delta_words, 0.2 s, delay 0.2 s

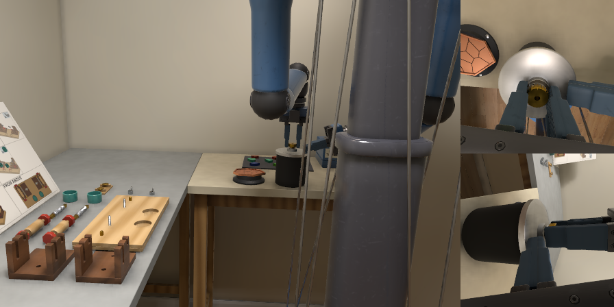R 264 285 1353, -95 32 -2, -32 -95 -1, 0. L 213 271 1352, 0 100 1, 99 0 -14, 27. Base. Camera 409, 1 22 97, 100 -3 0

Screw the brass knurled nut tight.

R down 7 tipright 1 L down 1 away 1 ccw 1 open 10 B500500500
